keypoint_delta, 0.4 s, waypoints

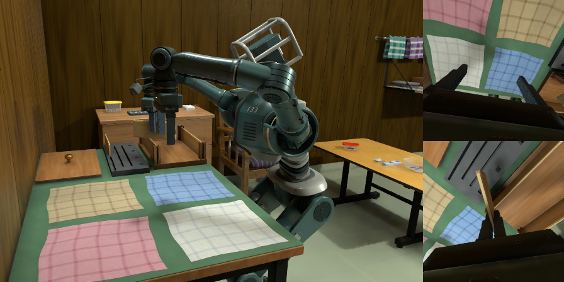R -214 304 1286, 0 100 0, 22 0 98, 5. L -124 242 949, 0 100 0, -34 0 94, 110. Base. Camera 458, 0 26 97, 100 -2 0

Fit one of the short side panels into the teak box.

R565500510512500503491501493 L500500500 B500500500
